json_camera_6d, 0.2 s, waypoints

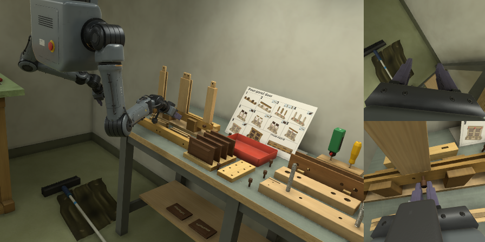R -23 -24 1736, 53 35 77, 71 32 -63, 14. L -497 -121 2037, 15 57 81, 98 -17 -6, 58. Base. Camera 1452, 12 -93 -34
{"right": {"position": [-0.023, -0.024, 1.736], "rotation": [0.472, -0.878, 0.079, 0.706, 0.322, -0.631], "gripper": 0.014}, "left": {"position": [-0.497, -0.121, 2.037], "rotation": [-0.105, -0.806, 0.582, 0.983, -0.171, -0.060], "gripper": 0.058}, "base": [0.000, 0.000, 0.000]}

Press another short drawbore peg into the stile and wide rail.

{"right": {"position": [-0.019, -0.025, 1.739], "rotation": [0.472, -0.878, 0.079, 0.704, 0.321, -0.633], "gripper": 0.000}, "left": {"position": [-0.496, -0.122, 2.037], "rotation": [-0.105, -0.806, 0.582, 0.983, -0.171, -0.060], "gripper": 0.058}, "base": [0.000, 0.000, 0.000]}
